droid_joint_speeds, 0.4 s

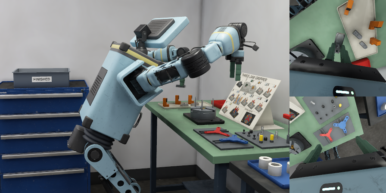R joints 152 62 -96 92 -72 114 -131, 462 -401 309, 1 0 -100, -27 -96 0, 110. L joints 137 62 -97 106 102 -98 5, 474 339 177, 0 1 -100, 63 77 0, 18. Torso joints 406. Base. Camera -327 -1887 487, 23 96 -17, 97 -24 1

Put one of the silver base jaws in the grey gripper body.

[0.00, 0.00, 0.00, 0.00, 0.00, 0.00, 0.00, 0.00, -0.11, -0.71, 0.09, -0.19, 0.07, 0.11, 0.26, 0.92, 0.000, 0.000, 0.000, 0.000]
